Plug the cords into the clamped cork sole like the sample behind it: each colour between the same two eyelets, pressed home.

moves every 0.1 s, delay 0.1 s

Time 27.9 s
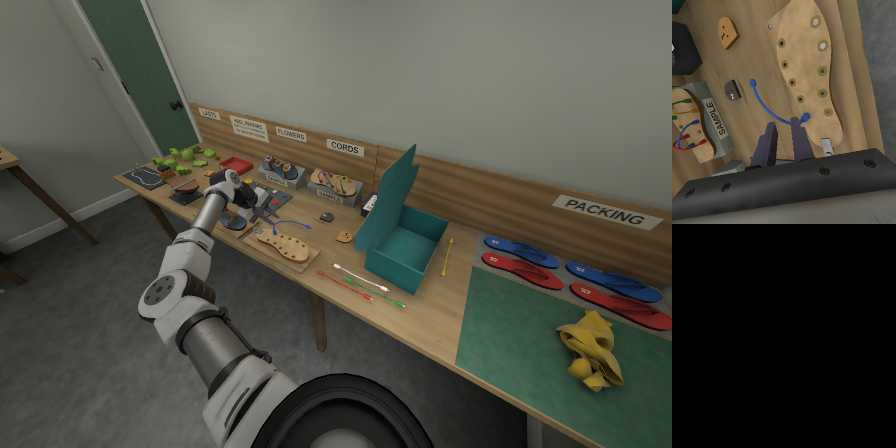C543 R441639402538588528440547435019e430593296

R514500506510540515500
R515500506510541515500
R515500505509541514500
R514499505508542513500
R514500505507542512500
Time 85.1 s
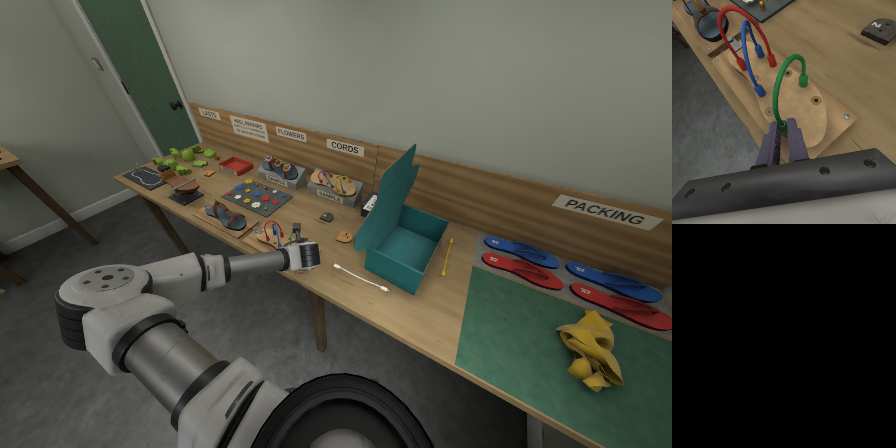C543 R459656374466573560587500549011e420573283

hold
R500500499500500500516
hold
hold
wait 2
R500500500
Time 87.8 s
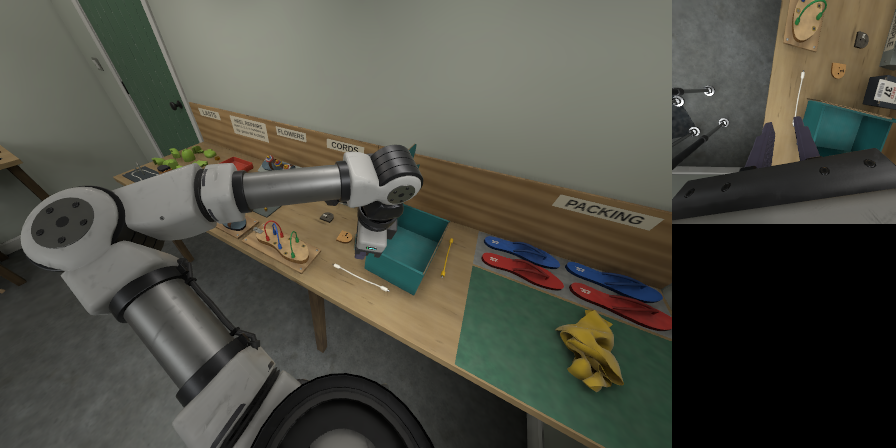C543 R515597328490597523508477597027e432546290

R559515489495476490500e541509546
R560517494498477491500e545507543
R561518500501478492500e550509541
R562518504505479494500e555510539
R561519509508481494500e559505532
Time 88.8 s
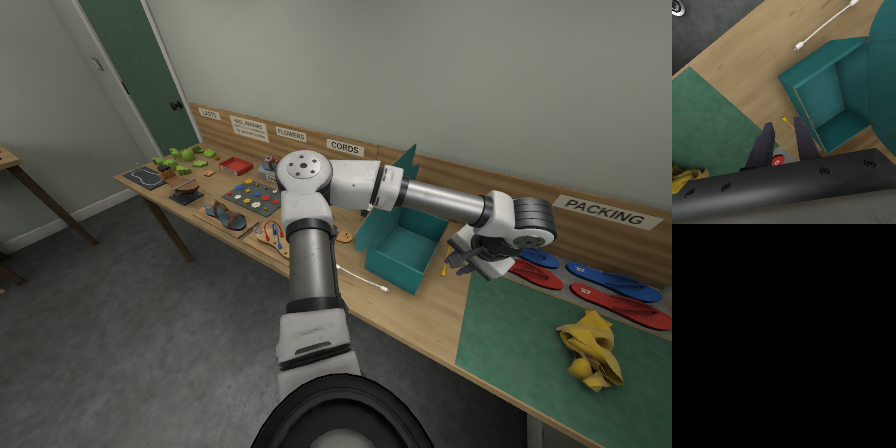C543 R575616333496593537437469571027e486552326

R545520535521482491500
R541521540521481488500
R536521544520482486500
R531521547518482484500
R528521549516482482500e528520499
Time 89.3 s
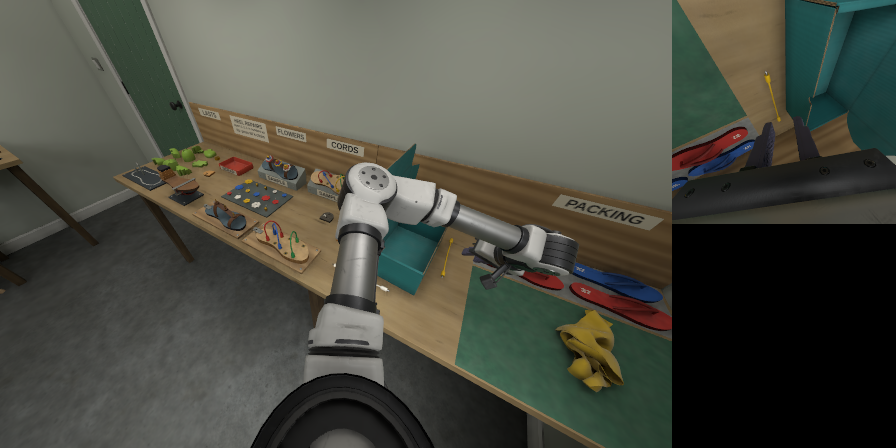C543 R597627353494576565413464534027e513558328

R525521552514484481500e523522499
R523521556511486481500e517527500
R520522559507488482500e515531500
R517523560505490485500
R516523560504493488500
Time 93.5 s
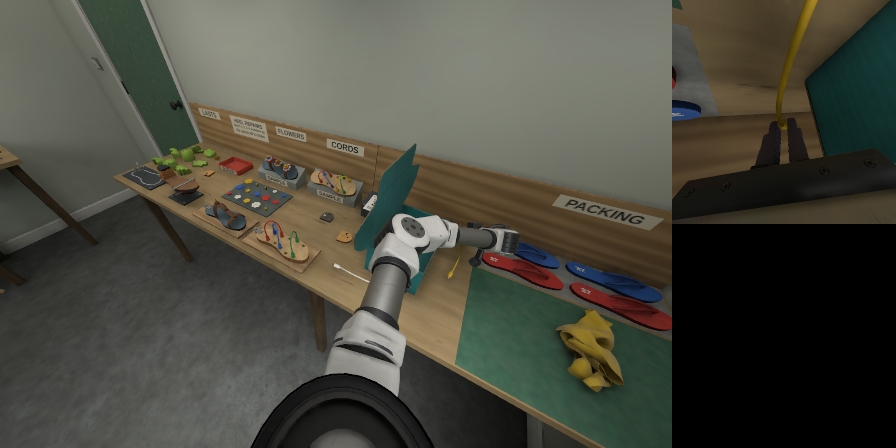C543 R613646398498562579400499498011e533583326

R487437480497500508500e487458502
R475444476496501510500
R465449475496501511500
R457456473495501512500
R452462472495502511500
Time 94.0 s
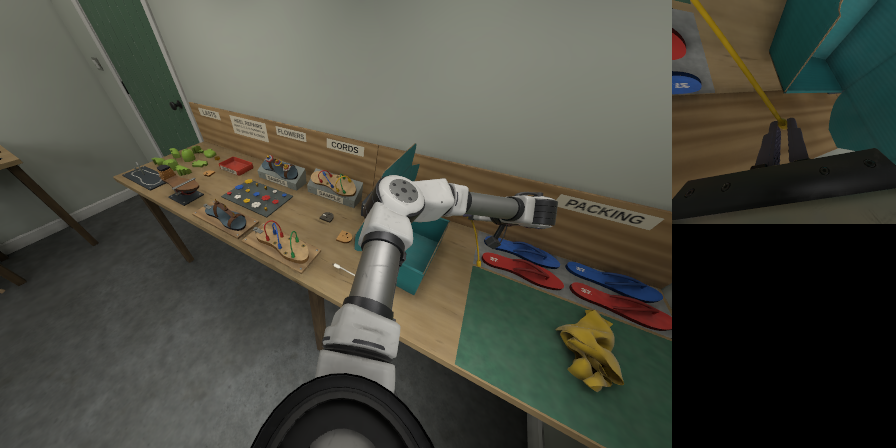C543 R605616387490565575401484501011e524562327

R447468472495502510500
R444472473496502509500
R442476473497501508500e449481496
R441478473497501506500e445490495
R440480475497501505500e443489491
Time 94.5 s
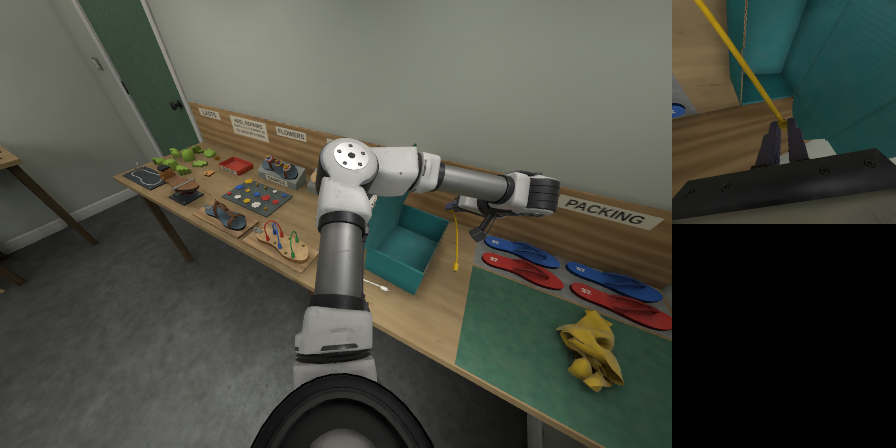C543 R578600373482568571405468506011e500546326

R439481476498502504500e442485484
R438481477498502504500e441484478
R437484478498502504500e440488474
R436486480498502506500e440502476
R435487482497502507500e440510474
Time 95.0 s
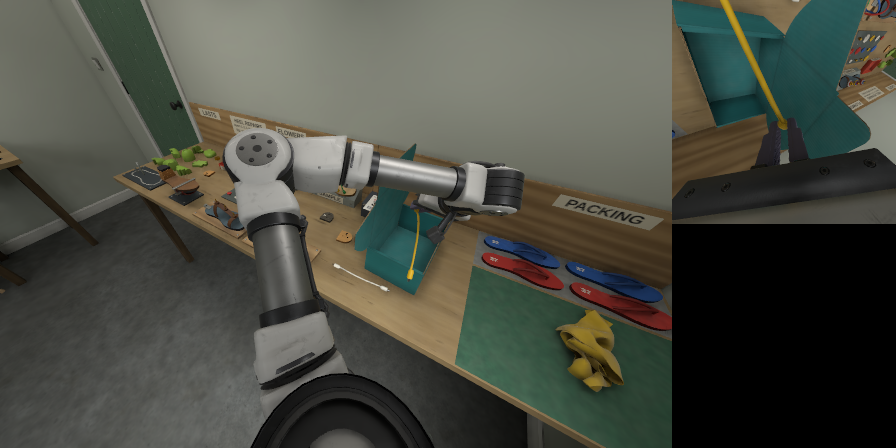C543 R547590360480569570408462511011e470540317

R434488486496503509500e442509468
R434489489495504512500
R434492494494506516500
R435494499492508519500
R437497506491509521500
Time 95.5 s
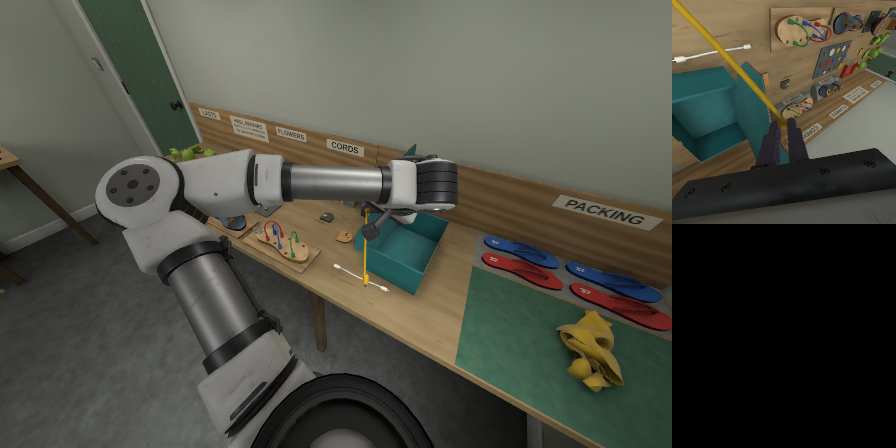C543 R514584353473569567418447521011e441542299

R440500512490509522500
R443504520490510522500
R447507526489511522500e486509484
R452512531486512523500e492515498
R459516534484514524500e499509505
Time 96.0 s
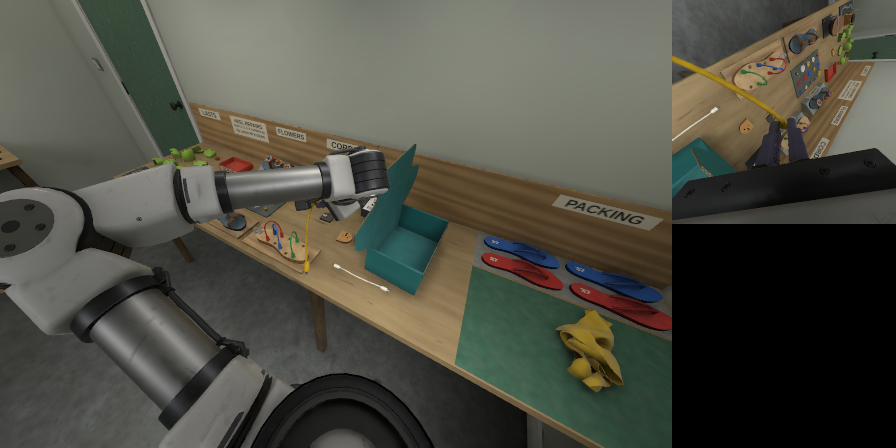C543 R483585360458567561448427544011e429542283

R467519535481515524500e504508513
R473521535478516522500e507512520
R478528535473514517500e513511527
R482536533470510512500e519510533
R490543527470507509500
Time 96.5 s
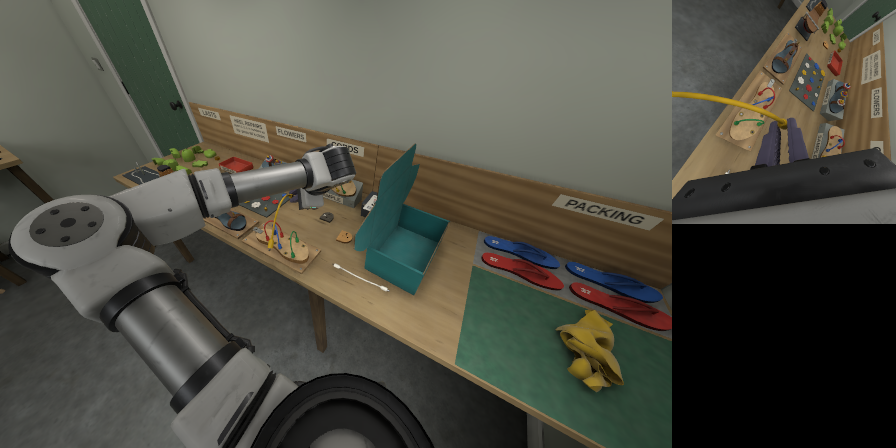C543 R466595377446569548491439578011e431548290

R497551520470504506500
R504557512471501505500e533520541
R509560506474500504500
R510561501480500503500
R509563499486500502500
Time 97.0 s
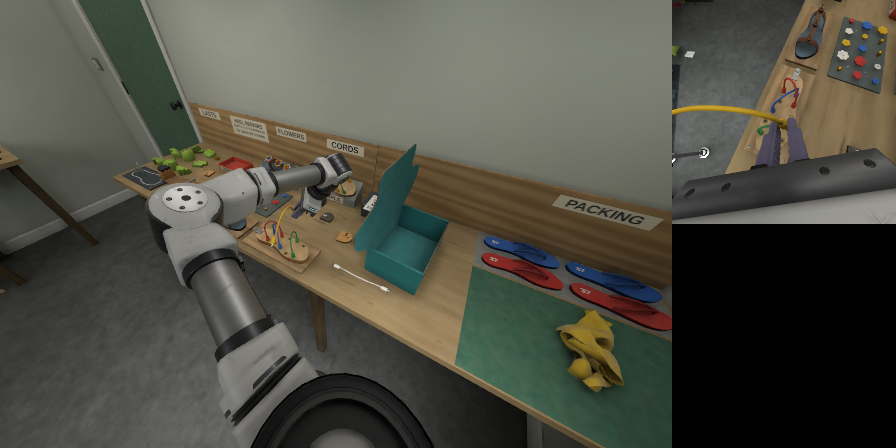C543 R464621387440579512501486599011e445557310

R507558498491500501500
R505549498
R503535499
R501521500500500500500
R500509500
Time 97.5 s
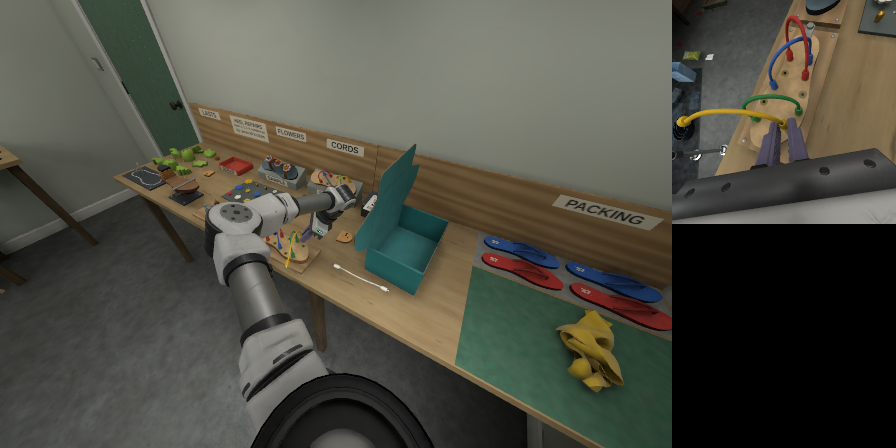C543 R467649386438579500501500600011e453572318

R500503500
hold
hold
hold
hold
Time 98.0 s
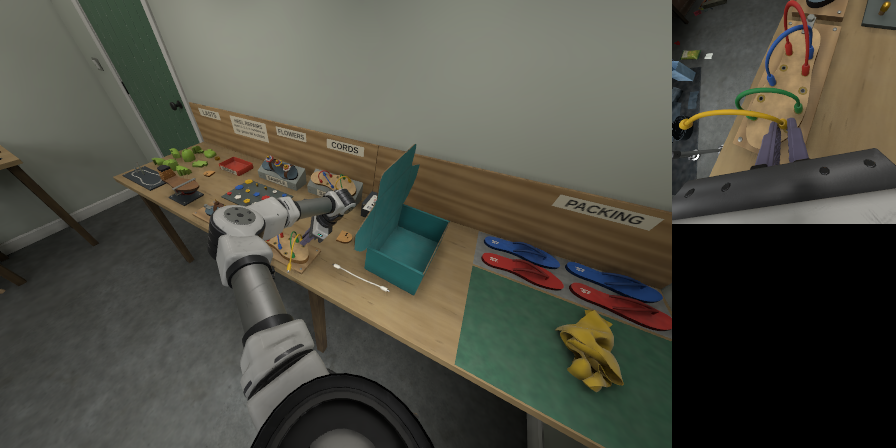C543 R467651386438579500500501600011e453574318

hold
hold
hold
R501503501
R502506501
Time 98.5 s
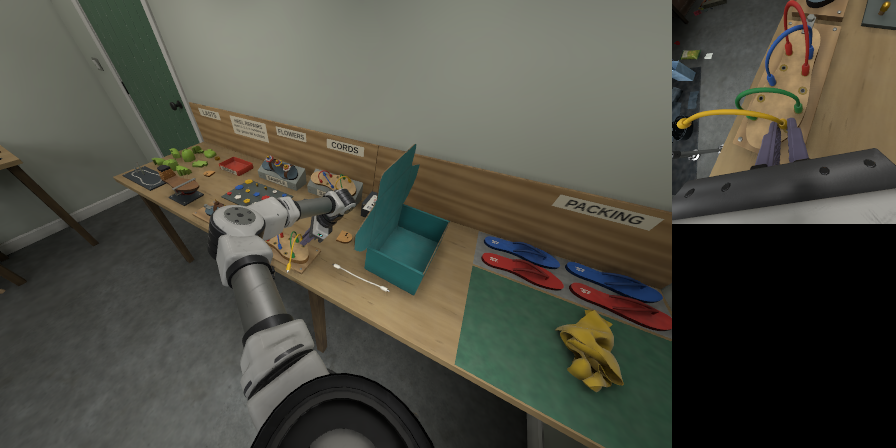C543 R467651386438579500500501600011e453574318

R502507501
R501506500
R500505500
R500505500
R500506500
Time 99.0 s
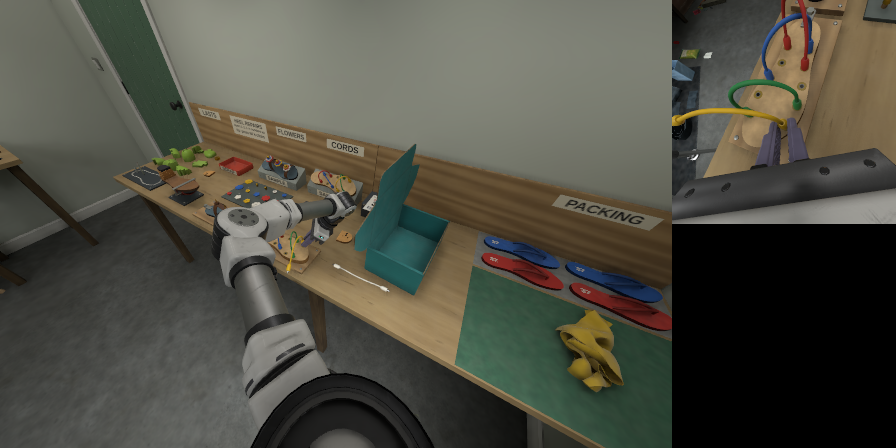C543 R467654386438579500501501600011e454576319

R500506500
R500505500
hold
hold
R500507499
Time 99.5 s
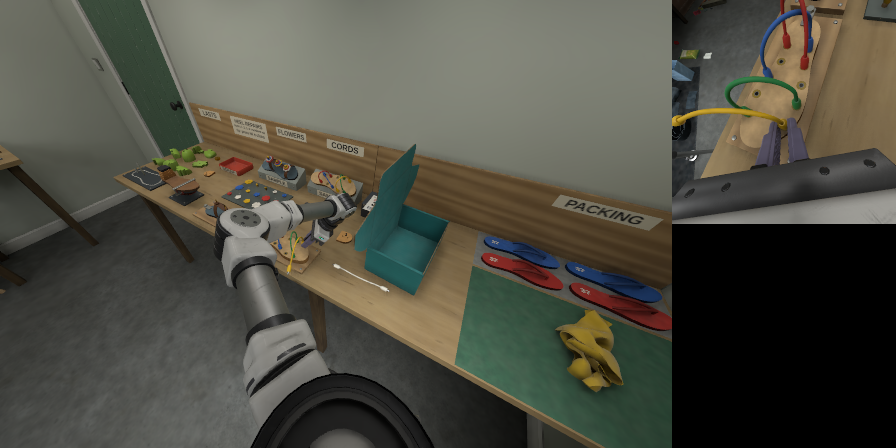C543 R467655387438578500500500600011e454576320

R500509499
R500511499
R501513499
hold
hold
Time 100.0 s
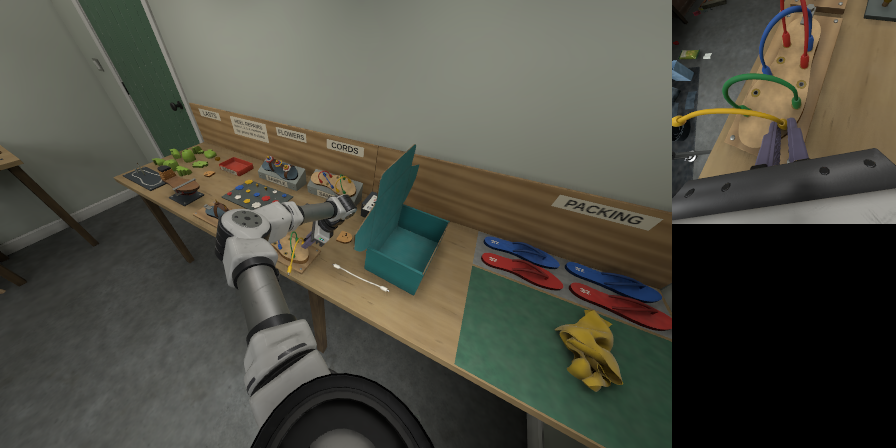C543 R467656387437578500500500600011e455577320

R500507499
R500504499
R500503499
hold
hold
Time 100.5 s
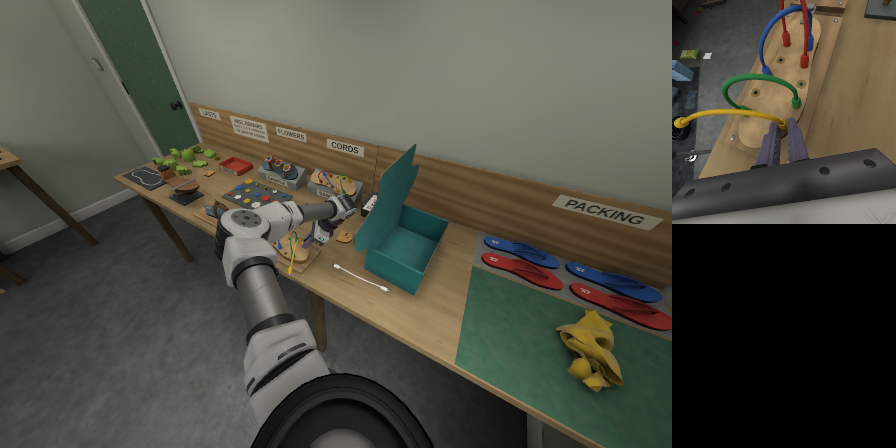C543 R467656387438578500500500600011e455577319

R500500500500500500500
hold
hold
hold
R500500500500500500510
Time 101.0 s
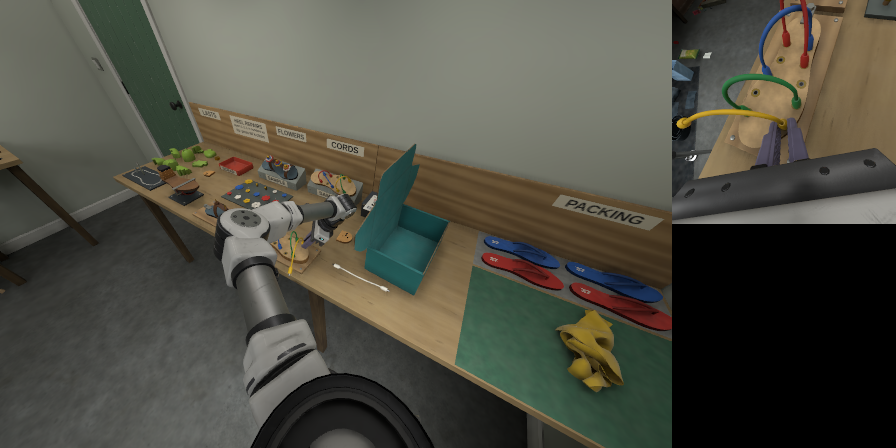C543 R467656386438578500500500600011e454576319

R500500500500500500506
hold
hold
hold
hold
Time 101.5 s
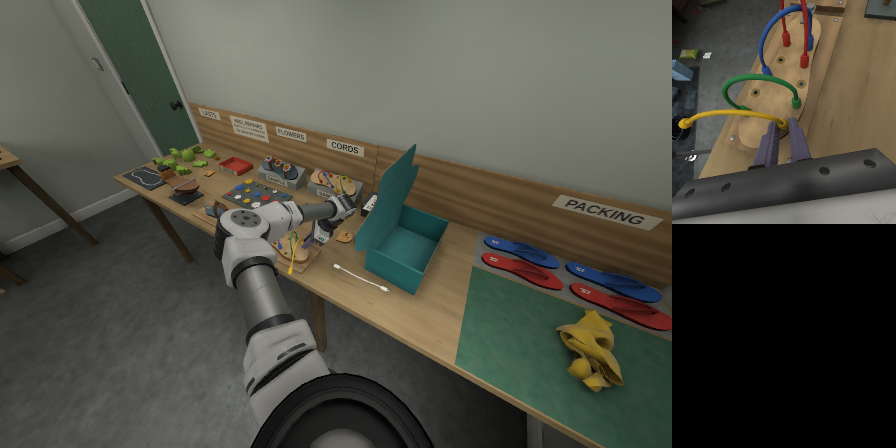C543 R467656386438578500500500600017e454577319

hold
R498494500499500499500
R496487499
R494482499
R494483500
R496489501
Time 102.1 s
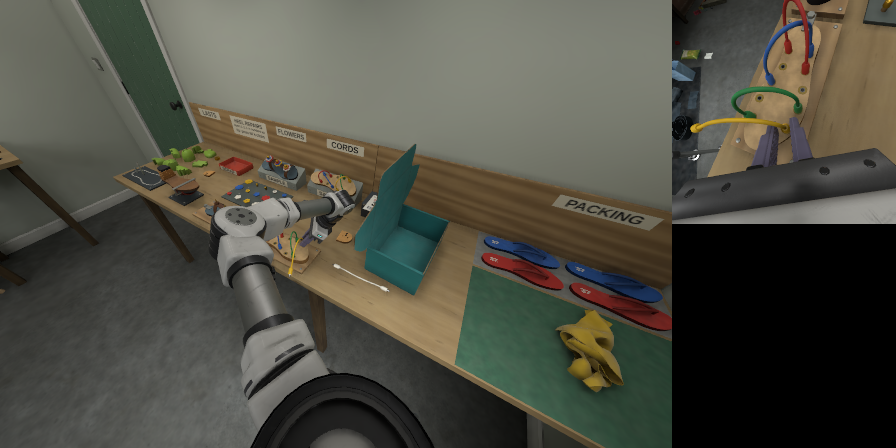C543 R466652386438579500500501600017e453574318

hold
hold
hold
hold
hold
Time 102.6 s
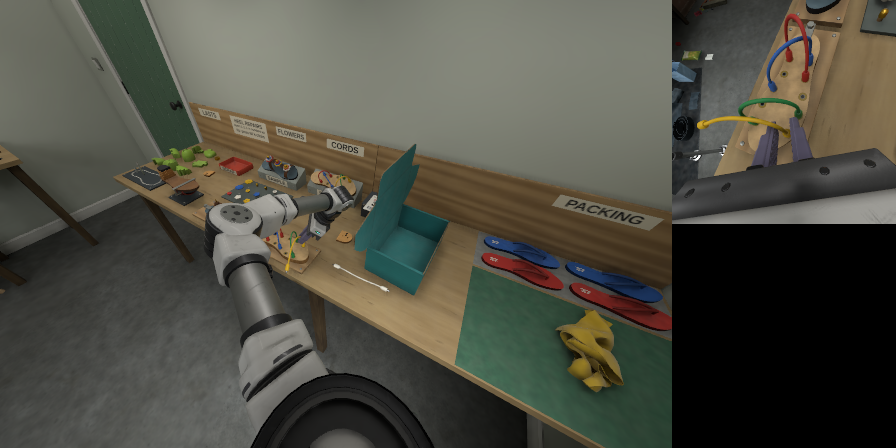C543 R465649386438579500500501600017e452572318

hold
hold
hold
hold
hold
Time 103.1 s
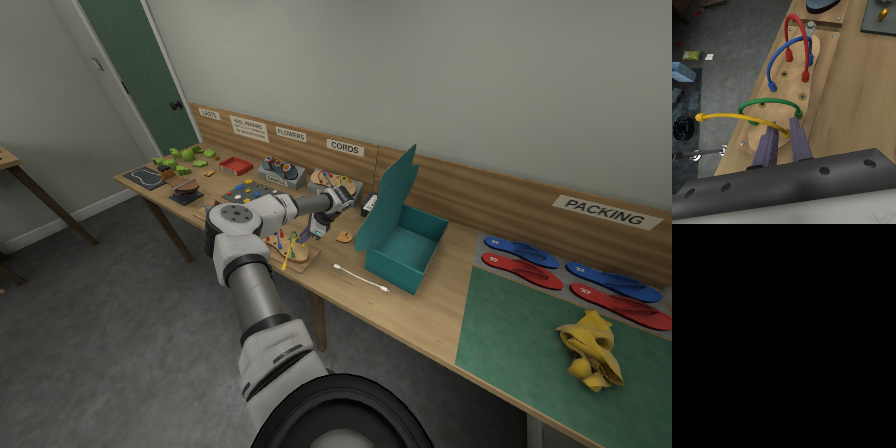C543 R465649386438579500500501600017e452572318

hold
hold
hold
R500502499500500500491
R501503499
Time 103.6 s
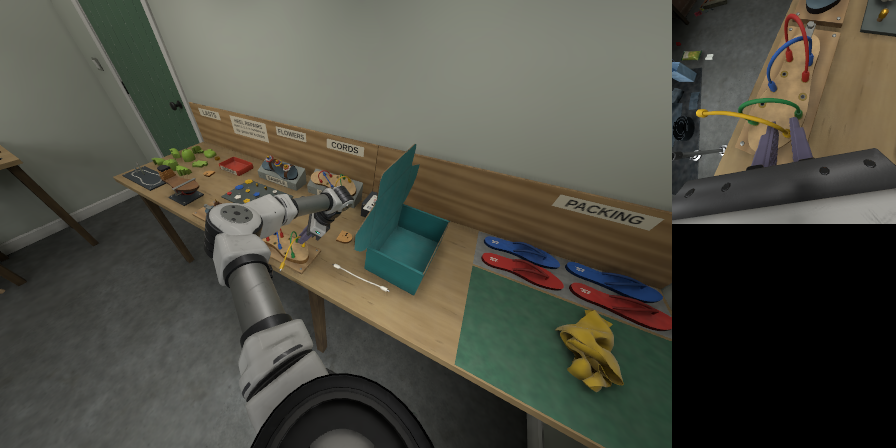C543 R465649386438579500500501600017e452572318

R501503500
hold
R500505500500500500497
R499509500
R499512500500500500503
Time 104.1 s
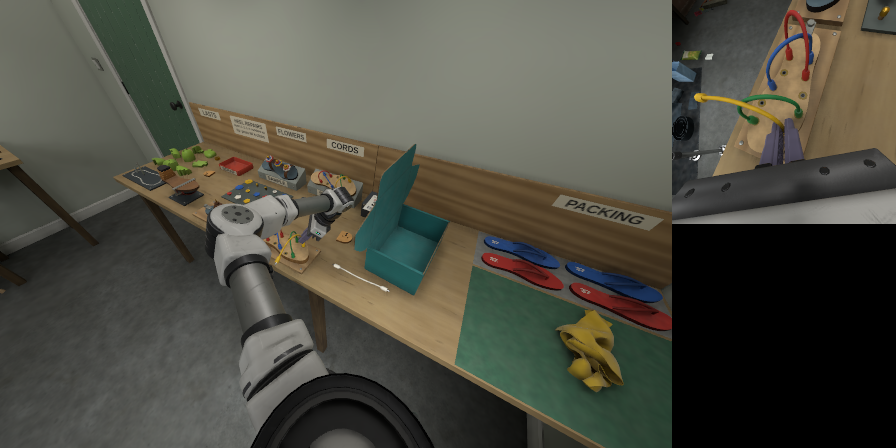C543 R465650386438579500500501600004e452573318

R499515500
R499514500
R499513499
R500508499
R501503499
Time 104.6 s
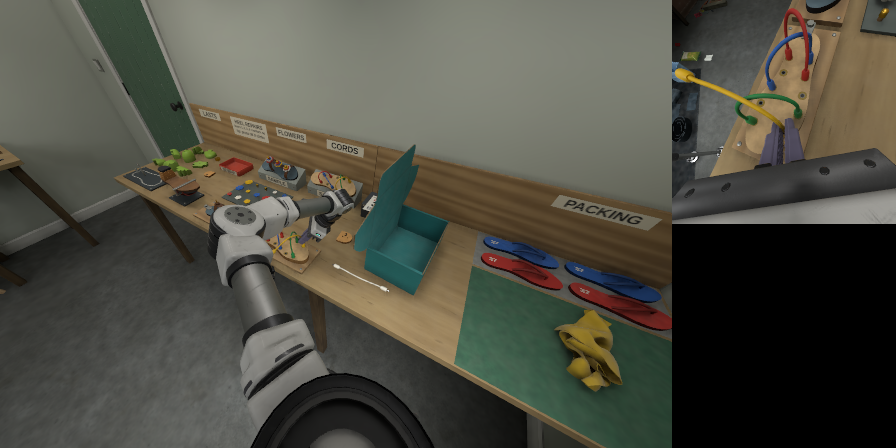C543 R465651387437578500500500600005e453574319

R501502499
hold
hold
hold
R500500500500500500500
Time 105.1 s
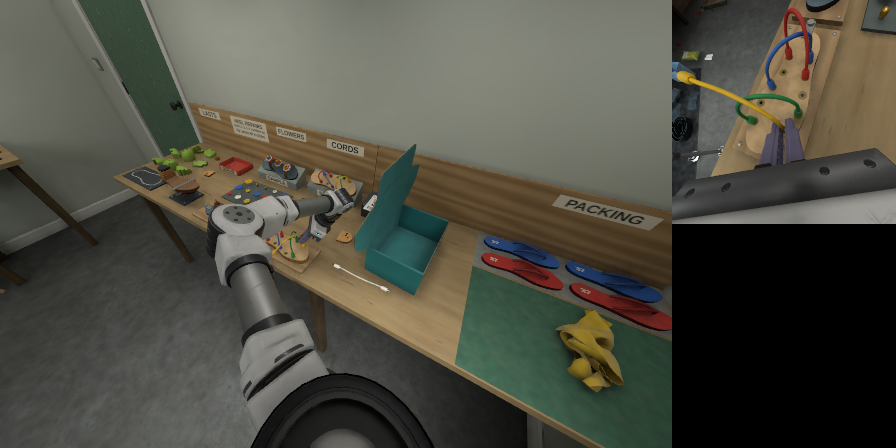C543 R465650387438578500500500600005e453573318

hold
hold
hold
hold
R500500500500500500514
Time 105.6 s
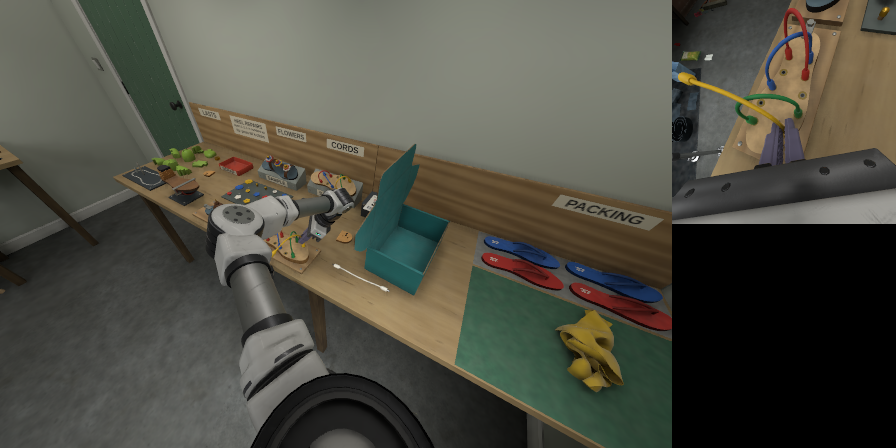C543 R465650386438578500500500600005e453573318

hold
hold
hold
hold
hold
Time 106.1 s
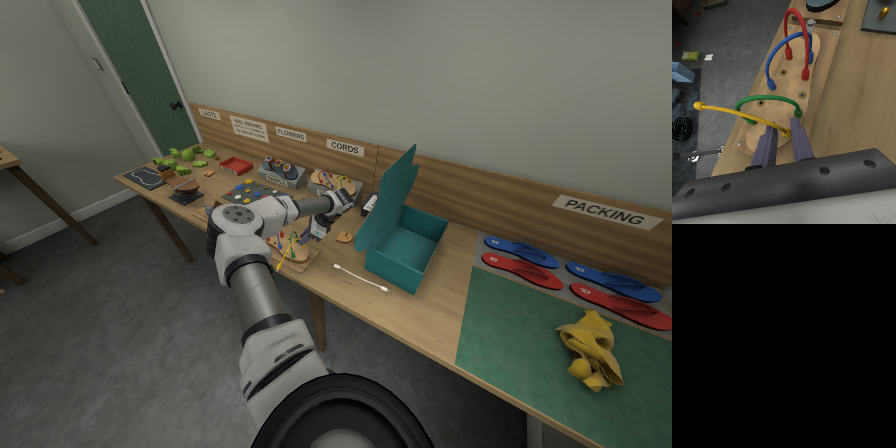C543 R465651386438578500500500600019e453573318

hold
hold
hold
hold
hold
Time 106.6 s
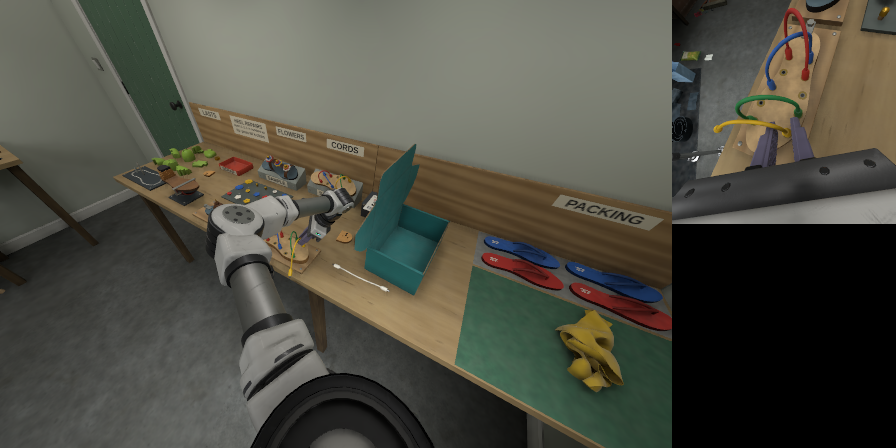C543 R465650386438578500500500600019e453573318

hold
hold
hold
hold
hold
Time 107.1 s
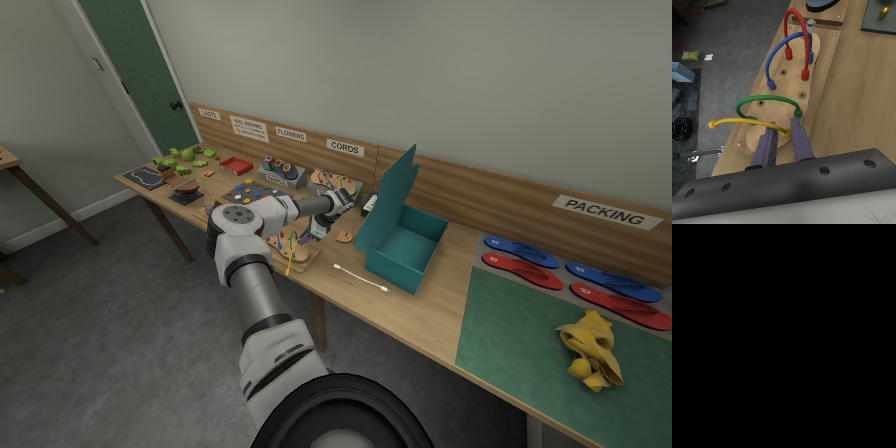C543 R465650386438578500500500600019e453573318

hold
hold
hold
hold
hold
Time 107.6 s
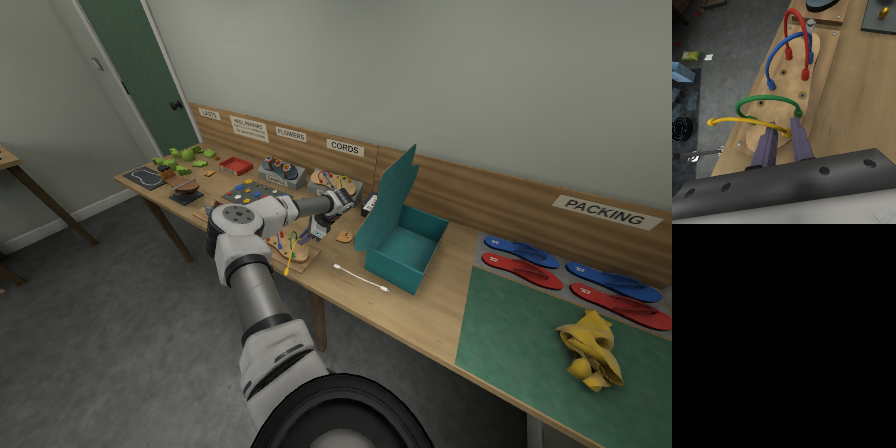C543 R465650386438578500500500600019e453573318

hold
R505493500500500499500
R510484499498502499500
R513473497493508498500
R512470493486515497500
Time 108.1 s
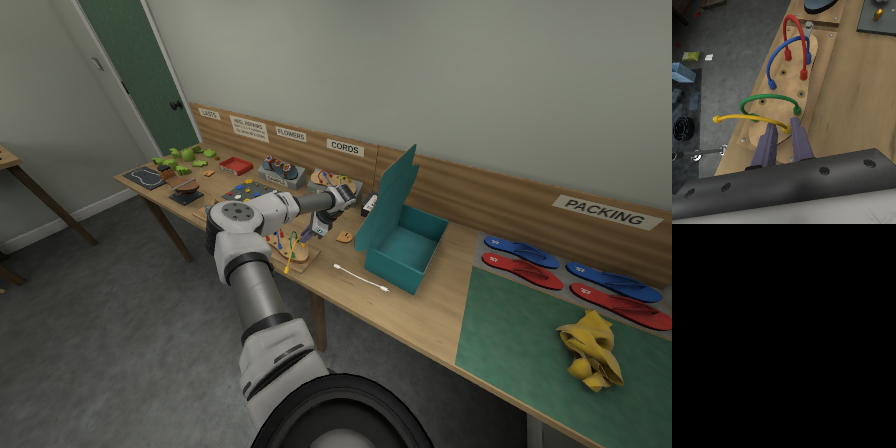C543 R468646386439579500503502600019e453571318

R505477485479522496500
R497490477475527495500
R492498473475529494500
R492499473475530493500
R493500473475531493500
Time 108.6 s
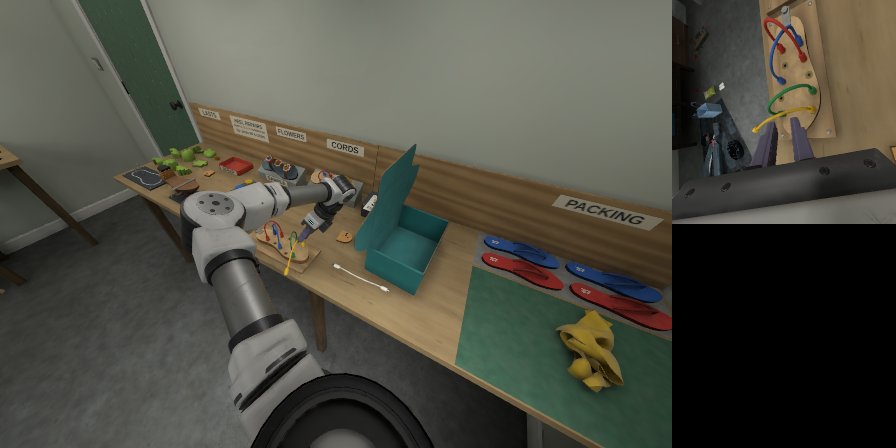C543 R468638376445583495545535582019e448563314

R493501473476531493500
R493501473477530492500e481498483
R492502474479529492500
R492507476483524493500
R493511480488517495500
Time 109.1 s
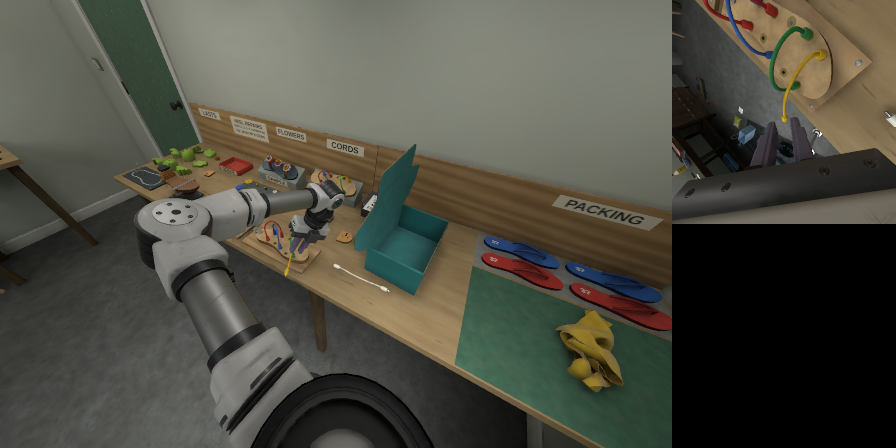C543 R465639363452587489582549528019e439560305

R494511487493509497500
R496509494
R498505499
hold
hold
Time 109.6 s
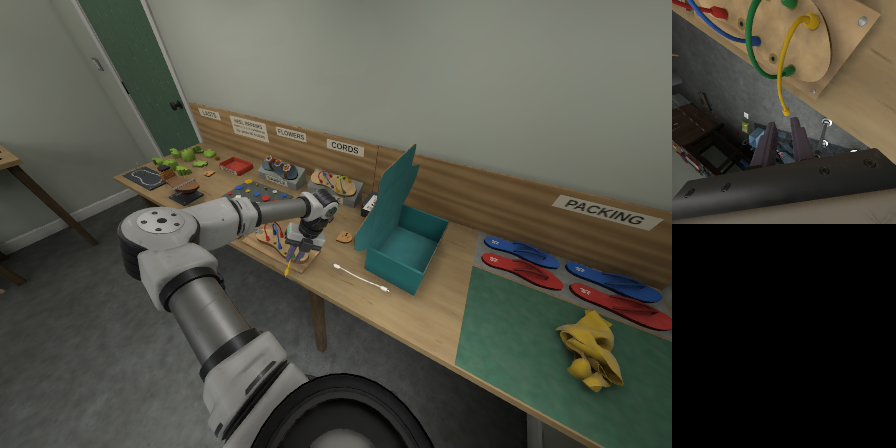C543 R462643358454588487587548515019e435562301

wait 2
R496509499499500500511
R492520497498500500500
R488528495497499500500
R487528495497499500500
R490521496
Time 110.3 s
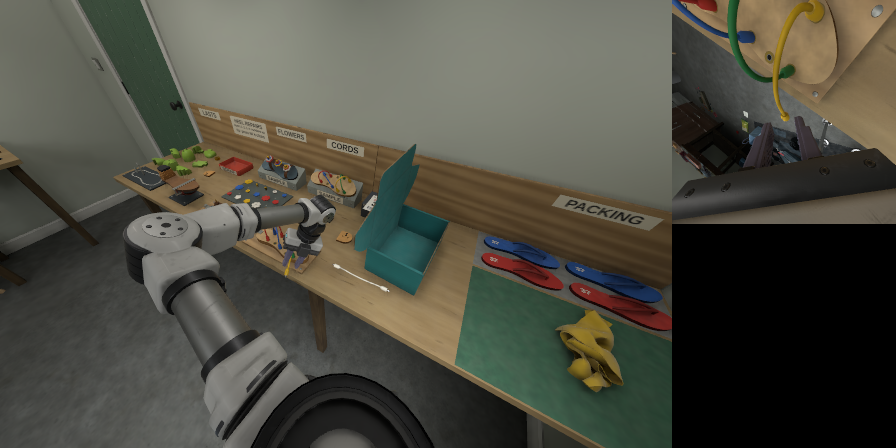C543 R460650357454587484587548514030e434565302

R494513497
R497505499
R499502500
hold
hold
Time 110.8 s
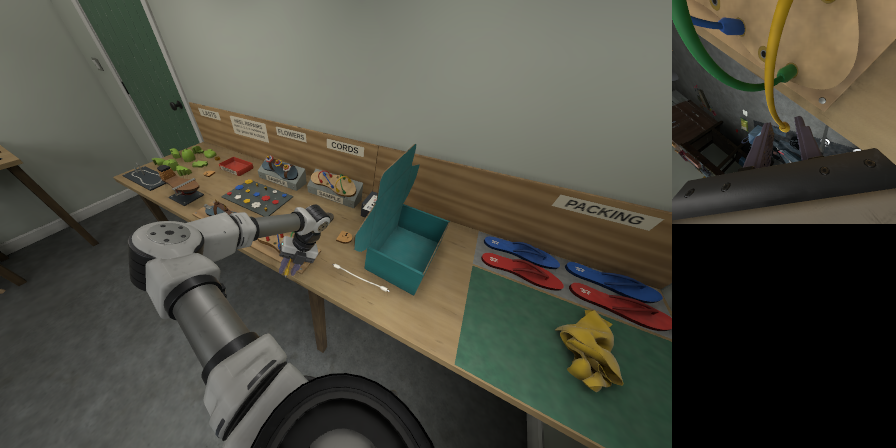C543 R456657356454587483586548514030e433568301

hold
R500500500500500500470
hold
hold
hold
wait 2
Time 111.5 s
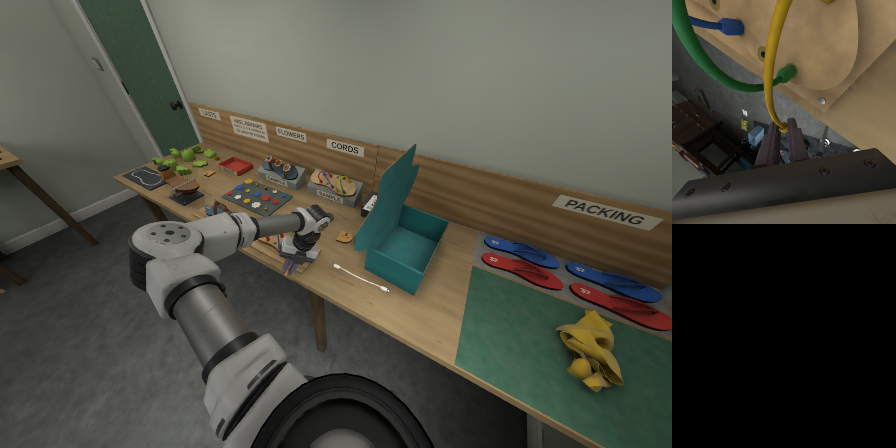C543 R456657356454587483586548514011e433569301

R500496500
R500489501
R500476502503502497500
R499463504508504493500
R497456508514507488500e476479462
R497455514518510484500
